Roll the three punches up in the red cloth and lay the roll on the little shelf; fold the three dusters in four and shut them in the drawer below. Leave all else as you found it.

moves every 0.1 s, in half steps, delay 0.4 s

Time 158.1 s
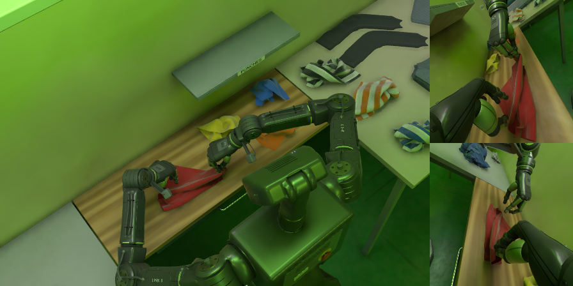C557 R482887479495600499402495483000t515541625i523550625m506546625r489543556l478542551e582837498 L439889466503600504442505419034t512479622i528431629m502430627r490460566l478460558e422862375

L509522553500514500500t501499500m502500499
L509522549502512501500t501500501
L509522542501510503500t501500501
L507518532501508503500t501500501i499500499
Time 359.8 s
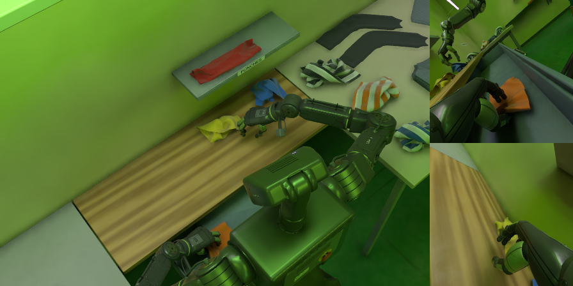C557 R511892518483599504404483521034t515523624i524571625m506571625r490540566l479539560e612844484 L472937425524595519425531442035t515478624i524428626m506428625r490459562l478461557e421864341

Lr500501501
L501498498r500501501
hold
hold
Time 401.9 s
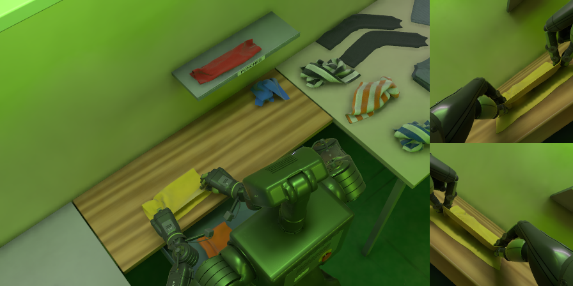C557 R469902469451581532437442552000t516539626i525550626m509552628r490543556l478542551e575872478 L434904439470581551541559430000t515460626i524451625m507448627r490457556l478458551e444878322

hold
hold
R499498502 L499498502
hold
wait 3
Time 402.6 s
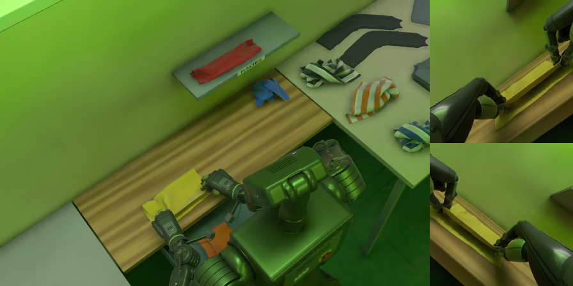C557 R469903469451581532437442552000t516539626i525550626m509552628r490543556l478542551e575872478 L434904439470581551541559430000t515460626i524451625m507448627r490457556l478458551e445878322

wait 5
R503498499m497488494 L501496498
R503494499t500514496i498498499m498495496r500499502l500500501 L502494497t501487496i499501499m499505496r500501502l500500501
R504492497t499497498i500510500m498508498r500498505l501497503 L502492497t500504498i500490501m500491498r500501504l501503503
R504492497t499488498i500516500m499516499r500496507l501498507 L502492497t501513498i501481500m499486498r500504507l501502507
R504494500t499484498i500518499m499517499r500498507 L501492498t501518499i500484499m500483499r500502507
R504494500t499485499i499513499l500500504 L501492498t500514500i500486498m500488500r500501505l500500504
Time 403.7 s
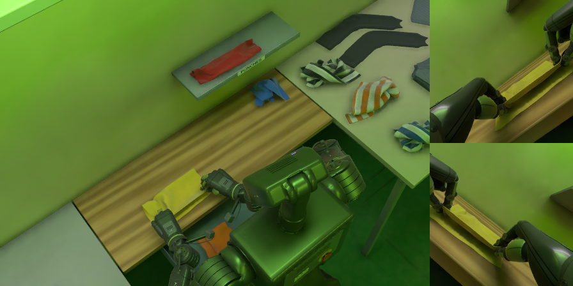C557 R469903469451581532437442552000t516539626i525551626m508552628r490543556l478542551e575872478 L434904438470581551541559430000t515460626i524450626m507448627r490457556l478458551e445878322

Rt500493500i499505500r500501503 Lr500499503
Rr500500502l500500501 Li500496500m500499500r500500502l500500501
Rl500500501
hold
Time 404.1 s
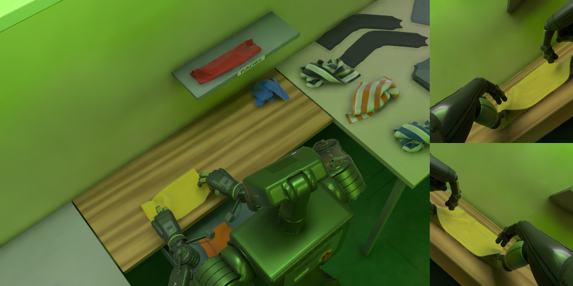C557 R470901469451581532437442552029t515526624i525569625m507569626r490540564l479539558e576872478 L435903438470581550541559430028t515475625i524433625m506431625r490460564l479461558e444877321

R501498498
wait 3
R508498498 L495496493
R515496494e509494505 L487492486
R523494492 L482492479
R525494491 L483496472
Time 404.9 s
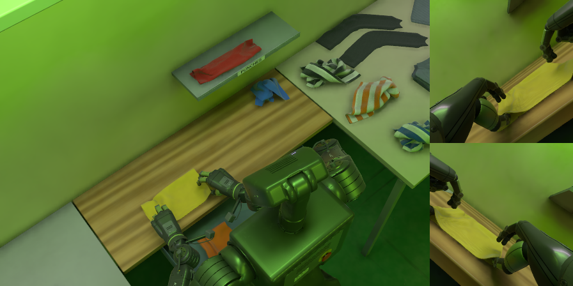C557 R470901468451581532437442552032t515523624i524570626m507571625r490540566l479539560e575872478 L435902438470581550541559430033t515477625i524429625m506430625r490460566l479461559e444877321

R527496488 L488498468
R528496491 L495496465
R526494490 L500496463
R526492490 L504496464e500474468
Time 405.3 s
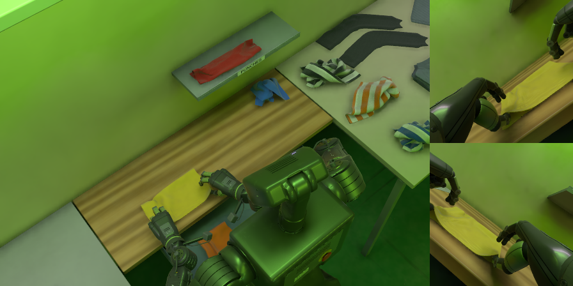C557 R473901467451581532437442552032t515523624i524570626m507571625r490540566l479539560e578871479 L431901435470581550541559430033t515477625i524429625m506430625r490460566l479461559e442873317

R525492489 L506496469e498476471
R519492490 L506494473e499478477
R515494494 L505492480
R512496495 L506494485
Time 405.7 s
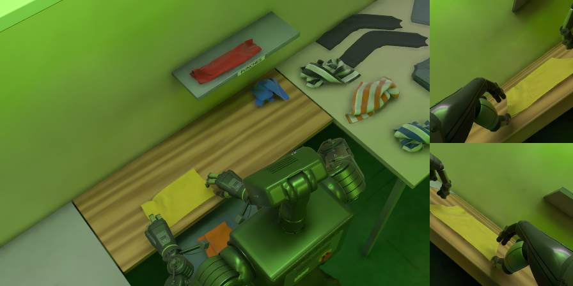C557 R478900465451581532437442551032t515523624i524570626m507571625r490540566l479539560e583871478 L430901427470581551541559430033t515477625i524429625m506430625r490460566l479461559e442868310

hold
L501498498
hold
hold
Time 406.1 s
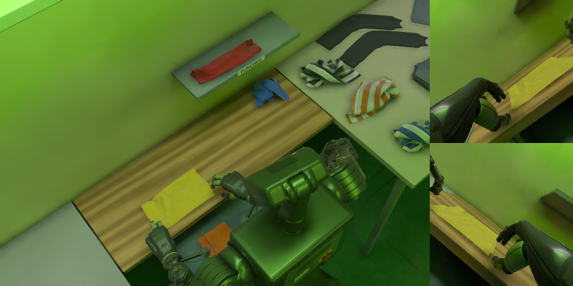C557 R482898463451581533437442551032t515523624i524570626m507571625r490540566l479539560e585871478 L432900422470581551541559430033t515477625i524429625m506430625r490460566l479461559e442864305

R512490511498500499500t500499500i500501500m500501500 L502490505496508500500t500505500i500494500m500494500
R525478525499500497500 L502482513492516498500t500517500i500483500m500482500
R536470541498498495500e539450529 L503474520489524496500t500522500i500479500m500478500
R542466551498498492500e548436534 L502470524485530494500
R546466553498498492500e554434526 L504470525485532494500i500493500
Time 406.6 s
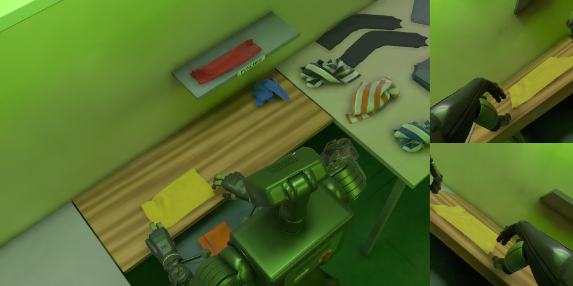C557 R483898463451581532437442552032t515523624i524570626m507571625r490540566l479539560e587870478 L432900421471581550541558430033t515477625i524429625m506430625r490460566l479461559e441862306

R544468552499498493500e556434518 L506474526484532496500
R546474553499498493500 L506482526484532496500
R546480553499500493500 L505488528484532496500
R546490553499500493500 L506494531485532498500
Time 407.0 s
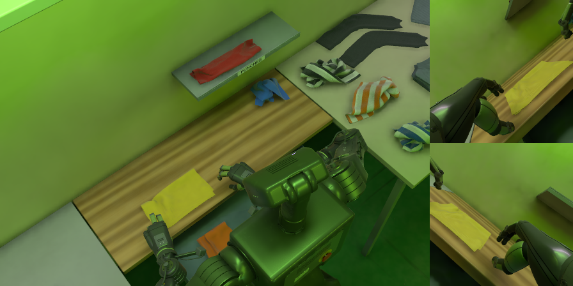C557 R491892472455584531434445552034t515522624i524571626m507572625r490540566l479539560e597858484 L432895425482586547528550418076t515499625i524408625m506408625r490460566l479461559e426851311

R546494553498500495500 L507496532486532501500
R546498556497500496500 L509496533487532502500
R546498556 L510496535487534502500
R546498556499500497500 L509498537487534502500
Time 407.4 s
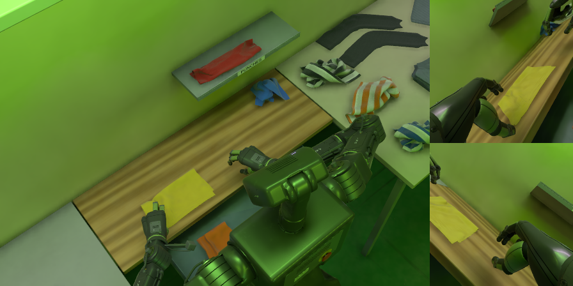C557 R501887483459586530431449551034t515522624i524571626m507572625r490540566l479539560e609845485 L434892431495592539509539408079t515500625i524407626m506407625r490460566l479461559e417843319

R546500553497500496500 L509498537485534503500
R545498555 L512500536485532503500
R546498558498502499500 L513500537487532502500
R546500556499502497500 L513502535487534502500
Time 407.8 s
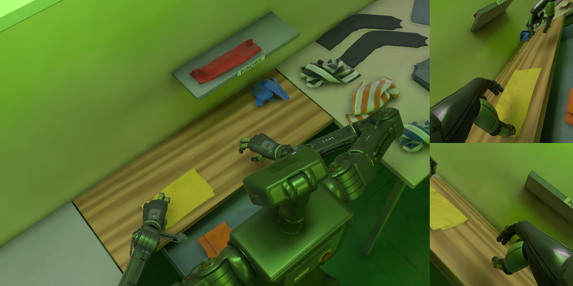C557 R510887495461588529429452552034t515522624i524571626m507572625r490540566l479539560e620833481 L436892438502595530486530406079t515500625i524407626m506407625r490460566l479461559e412841331

R546498556499500497500 L514502533486534504500
R546498556497500496500 L514502533488534505500
R546498558 L512506532488532505500
R546498558 L513514530489532508500
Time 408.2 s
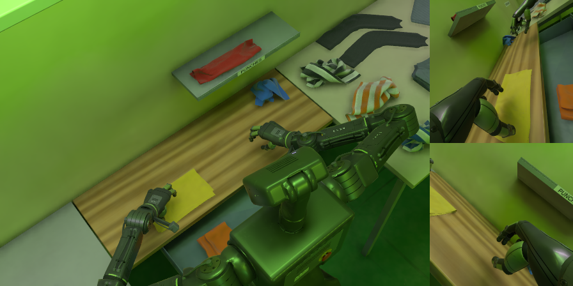C557 R520887507463589528429454553034t515522624i524571626m507572625r490540566l479539560e626825477 L438893446506598519463519409079t515500625i524407626m506407625r490460566l479461559e409841345

R544498557498502499500 L514522528491532508500
R541498550497502496500 L514526524493530508500
R535496545 L511526518494526506500
R526496535 L508522514495520504500
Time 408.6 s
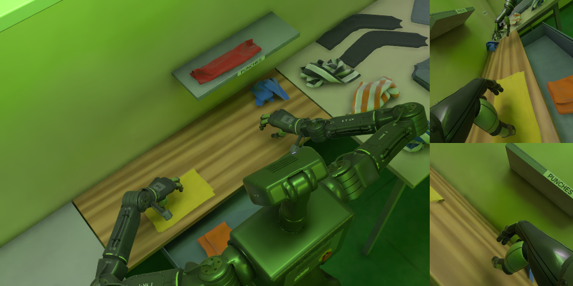C557 R530887520465590527428456554034t515522624i524571626m507572625r490540566l479539560e630820474 L440895453506600508441509420079t515500625i524407626m506407625r490460566l479461559e409843360

R520496525 L506514510496514503500
R511496513 L503506504498508503500
hold
hold
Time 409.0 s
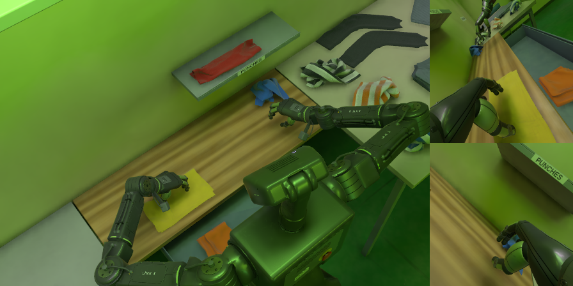C557 R538887531466591526428458555034t515522624i524571626m507572625r490540566l479539560e630819473 L443901458502600501425502434079t515500625i524407626m506407625r490460566l479461559e412846371

hold
hold
hold
R498500495 L499500497
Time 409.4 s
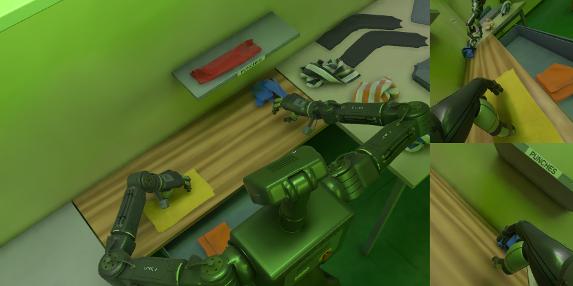C557 R540887534466591526428458555034t515522624i524571626m507572625r490540566l479539560e631819473 L443902459500600500422500438079t515500625i524407626m506407625r490460566l479461559e412846373

hold
hold
R500496496
hold
L499500497
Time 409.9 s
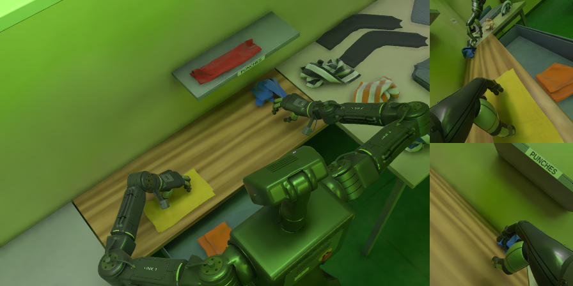C557 R540887534466591526428458555034t515522624i524571626m507572625r490540566l479539560e630819473 L443902459500600500422500438079t515500625i524407626m506407625r490460566l479461559e412846373

L501508498
L501518498501500498500
L502522501e504506505
L502522501
L500512500
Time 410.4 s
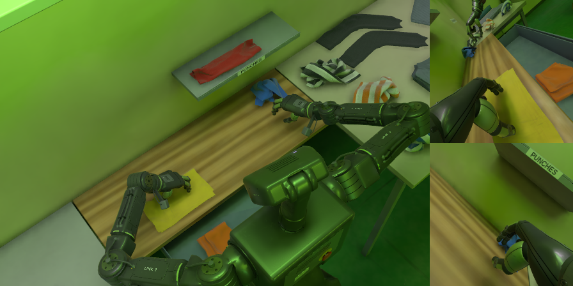C557 R540887533466591526428458555034t515522624i524571626m507572625r490540566l479539560e631819473 L443903459500600500422500438079t515500625i524407626m506407625r490460566l479461559e413847373

Lt500499500
hold
hold
Lt500488500i500511500m500512501
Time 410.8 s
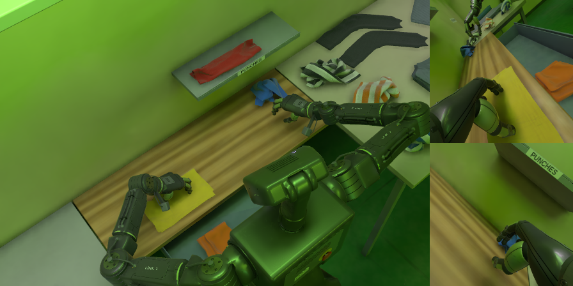C557 R540887533467591526428458555034t515522624i524571626m507572625r490540566l479539560e631819473 L444907460501600500422501438079t515501624i524407626m507407625r490460566l479461559e413848374

hold
Lt500488500i500511500m500512500
Lt500489500i500511500m500512500
Lt500490500i500505500m500505500
Lt500496500i500505500m500505500
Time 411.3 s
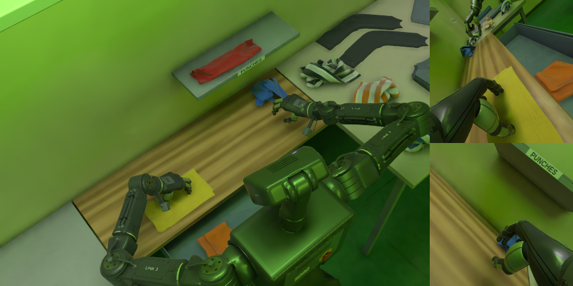C557 R540887533466591526428458555034t515522624i524571626m507572625r490540566l479539560e631819473 L444907460501600501422501438064t515493624i524415626m507414626r490460566l479461559e413848374

Lt500497500
Lt500496500
Lt501500500
Lt501492499i499505499m499504499r500500499
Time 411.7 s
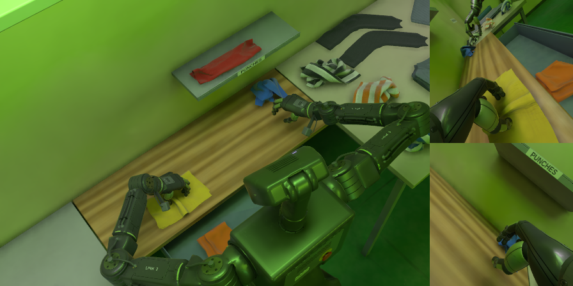C557 R540887533466591526428458555034t515522624i524571626m507572625r490540566l479539560e631819473 L444907460501600500422501438047t515485624i524423626m507423625r490460566l479461559e413848374

Lt502484497i499509498m499508498r500500497l500500497
Lt502481497i499510498m499509498l501500497
Lt501488498r500500497
L500502496t500498500i500504500m500503500r500500497l501499498
Lt499503501r500500497l500500498
Lt499505501i500501501m501500501r500500497l500500498
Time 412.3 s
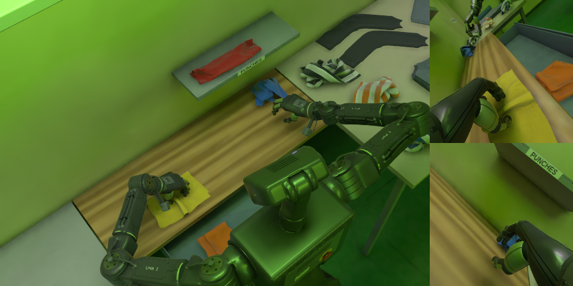C557 R540887533466591526428458555034t515522624i524571626m507572625r490540566l479539560e631819473 L444907460501600500422501438030t516475623i523430624m506430624r490460564l478461558e413848374

Lt499504501r500499498l500499498
Lt500504501i501500501m500500501l500499499
Lt500503501r500499501l500500501
Lr500500502l500501502
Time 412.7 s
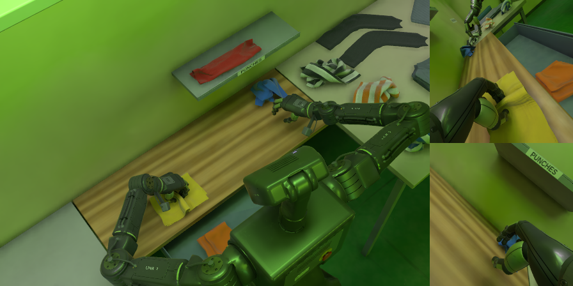C557 R540887533466591526428458555034t515522624i524571626m507572625r490540566l479539560e631819473 L444907460501600500422501438020t516469622i523435624m506434624r490460561l479460555e413848374

Lr500500503l500501503
Lt500502501
Lr500500502l501500502
L498502495t500497500i500502500m500502500
L498500495t501490498i499506499m500505499r500500499l500500499
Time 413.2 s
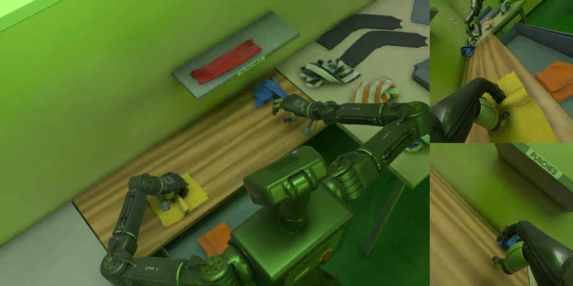C557 R540887533466591526428458555034t515522624i524571626m507572625r490540566l479539560e631819473 L444907460501600500422501438023t515473623i524435625m506434625r490459562l478460556e413848374

Lt501483495i499509497m500509497r500500497l500500498
Lt501484495i499509497m500509497l500500498
L499498497i499507498r500500497l501499498
Lt501492498m500504499r499500497l501499498
Li499505499m500504499l500499498
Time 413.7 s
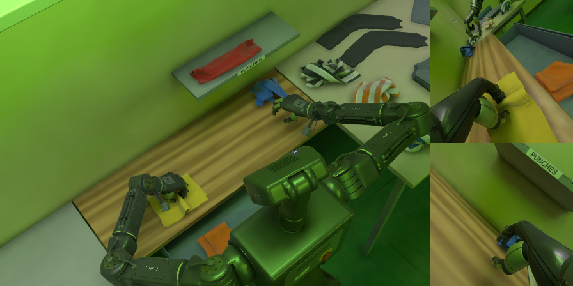C557 R540887533467591526428458555034t515522624i524571626m507572625r490540566l479539560e631819473 L444907459501600500422500438009t516464622i523440624m506440623r490459562l479460556e413848374

Lt501491497i500506499m500505499r500499498l500500498
Lt501490497m499506499r500499498l500499498
Li499507498m499506498
Lt500489496i499508498m499507498r500499499l500499499
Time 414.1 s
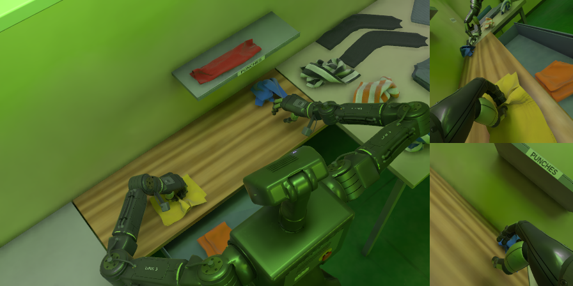C557 R540887533466591526428458555034t515522624i524571626m507572625r490540566l479539560e631819473 L444907459500600500422500438002t516460621i523443624m506443623r490459558l479459553e413848374

Lt500488496
Lm500507497r500499499
Lt501486495i498508497m500507497
Li498509497m500508497
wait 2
L499482497t501485494m499508496
L499464497
L501448498
L503442499
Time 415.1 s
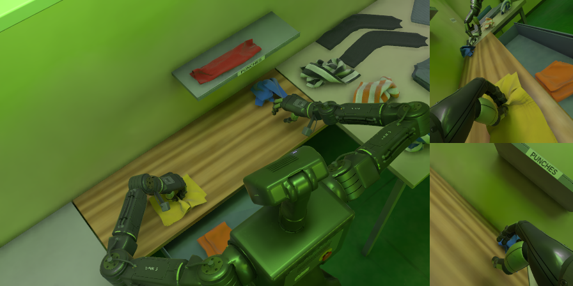C557 R540887533466591526428458555034t515522624i524571626m507572625r490540566l479539560e631819473 L444907460500600500422500438001t516461623i523445625m506445625r490458556l478458551e413848374

L506442501
L511448501
L524450502
L538454505e497476517
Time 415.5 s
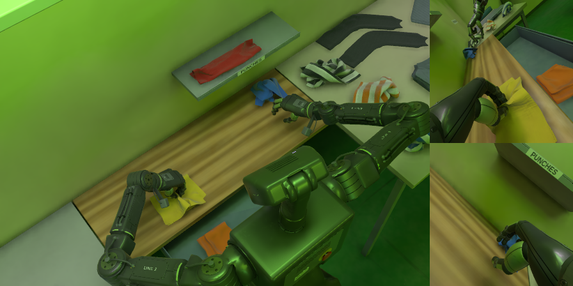C557 R540887533466591526428458555034t515522624i524571626m507572625r490540566l479539560e631819473 L444897460500600500422500438001t516461623i523445625m506445624r490458556l478458551e412844373

L552458506
L560464508
L560474508
L560480508
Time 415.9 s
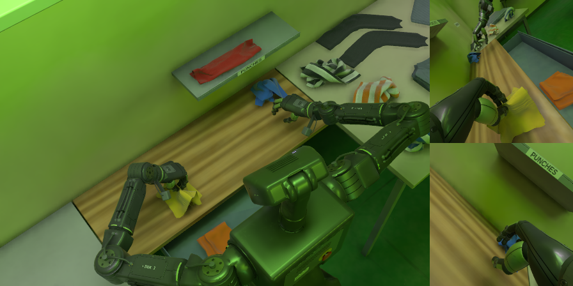C557 R540887533467591526428458555034t515522624i524571626m507572625r490540566l479539560e631819473 L449887461500600500422500438001t516461623i523445625m506445624r490458556l478458551e411840376

R499498497 L558486507500500500500
L555492508
L555494508
L557494509
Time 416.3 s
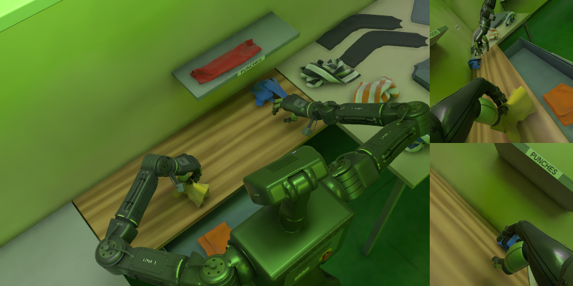C557 R540887533467591526428458555034t515522624i524571626m507572625r490540566l479539560e631818473 L461881463500600500422500438001t516461623i523445625m506445624r490458556l478458551e412838381

L560494508
L560496508
L555496508e519494536
L547496506
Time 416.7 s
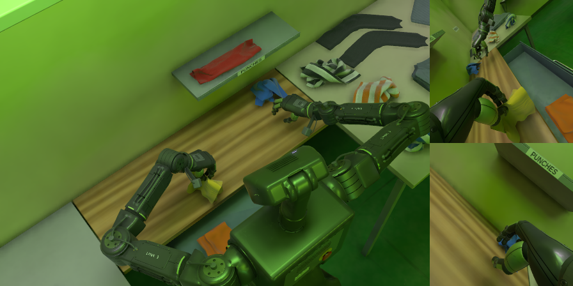C557 R540887533467591526428458555034t515522624i524571626m507572625r490540566l479539560e630819473 L474880466500600500422500438001t516461623i523445625m506445624r490458556l478458551e415838388

L536498504
L529498502
L516498500
hold
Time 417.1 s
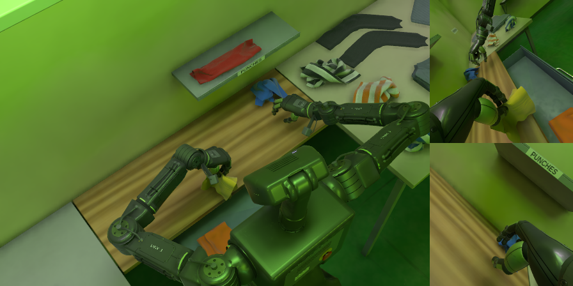C557 R540887533466591526428458555034t515522624i524571626m507572625r490540566l479539560e630819473 L485880468500600500422500438001t516461623i523445625m506445624r490458556l478458551e419837396

hold
hold
hold
hold
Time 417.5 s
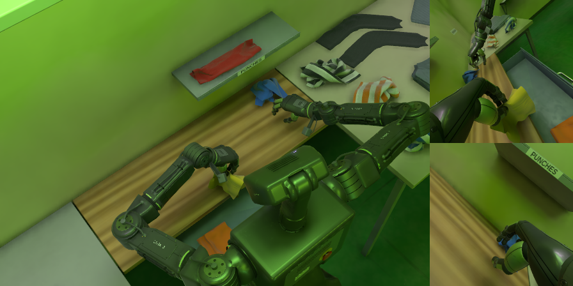C557 R540887533466591526428458555034t515522624i524571626m507572625r490540566l479539560e630819473 L489880469500600500422500438001t516461623i523445625m506445624r490458556l478458551e421837398

hold
hold
hold
hold
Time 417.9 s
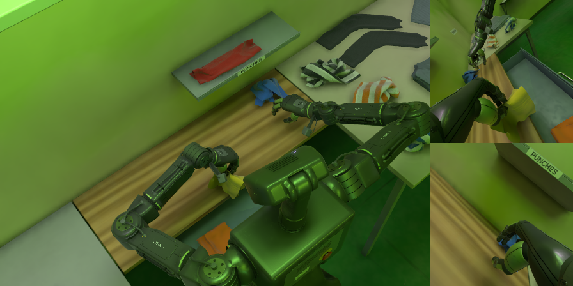C557 R540887533466591526428458555034t515522624i524571626m507572625r490540566l479539560e630819473 L489880469500600500422500438001t516461623i523445625m506445624r490458556l478458551e421838398

L502498497
L518498496
L540498495
L559498494
L567500494
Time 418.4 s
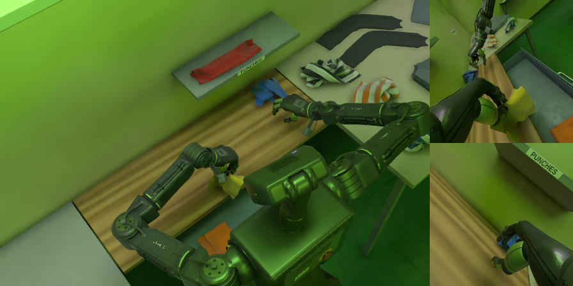C557 R540887533466591526428458555034t515522624i524571626m507572625r490540566l479539560e630819473 L489880469500600500422500438001t516461623i523445625m506445624r490458556l478458551e421838398

L569502495
L566502496
L564504497
L560506499
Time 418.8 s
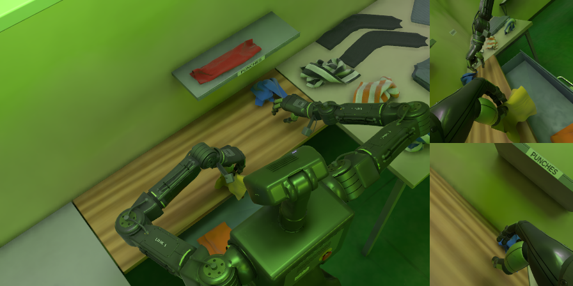C557 R540887533466591526428458555034t515522624i524571626m507572625r490540566l479539560e630819473 L499880468500600500422500438001t516461623i523445625m506445624r490458556l478458551e425838404

L556506502
L554506503
L550508505
L545510509
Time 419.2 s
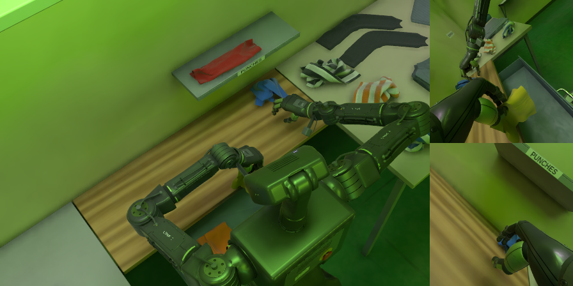C557 R540887533467591526428458555034t515522624i524571626m507572625r490540566l479539560e630819473 L513881468500600500422500438001t516461623i523445625m506445624r490458556l478458551e433840411

L543518513
L544526516
L544538516e546514521
L541548516
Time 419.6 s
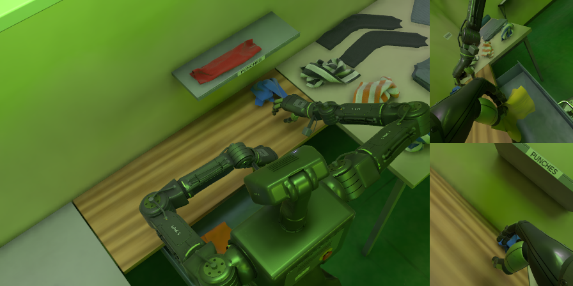C557 R540887533467591526428458555034t515522624i524571626m507572625r490540566l479539560e630819473 L524883470500600500422500438001t516461623i523445625m506445624r490458556l478458551e441842417

L533556514
L526558510
L515558506
L505558498504500497500e520552481
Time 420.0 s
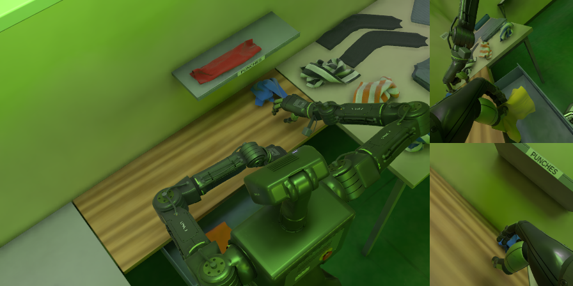C557 R540888533466591526428458555034t515522624i524571626m507572625r490540566l479539560e630819473 L534890474500600500422500438001t516461623i523445625m506445624r490458556l478458551e451845421

L496558495e511556472
L489558491505500496500
L482548483507500492500e488546464
L473540475508500491500e478554449
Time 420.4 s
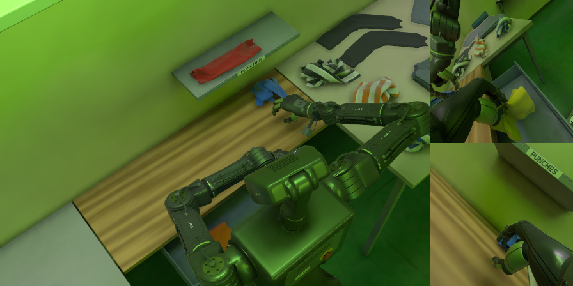C557 R540888533466591526428458555034t515522624i524571626m507572625r490540566l479539560e631819473 L539903476500600500422500438001t516461623i523445625m506445624r490458556l478458551e456853419

L460534469509500489500
L453532462509500489500
L453532462510500490500
L456532464508500491500
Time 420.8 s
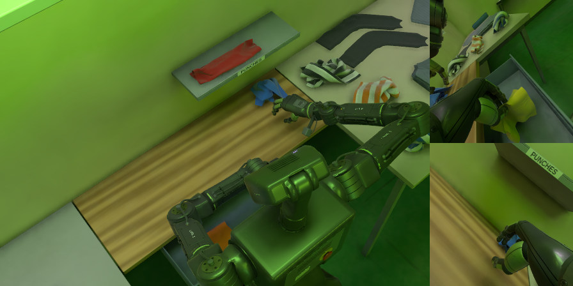C557 R540888533466591526428458555034t515522624i524571626m507572625r490540566l479539560e631819473 L536915474505600503422506438001t516461623i523445625m506445624r490458556l478458551e454864411

L458532465508500491500
L456532464508500491500
L456532464507500492500
L455530466507500492500
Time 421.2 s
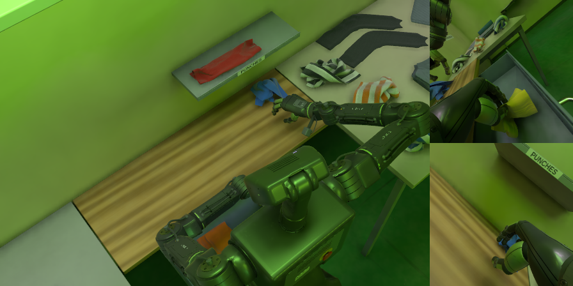C557 R540887533466591526428458555034t515522624i524571626m507572625r490540566l479539560e631819473 L527923467512599510423516439001t516461623i523445625m506445624r490458556l478458551e444870398

L456526464505500491500
L454524463504500493500
L457520467503500495500
L461516471502500497500
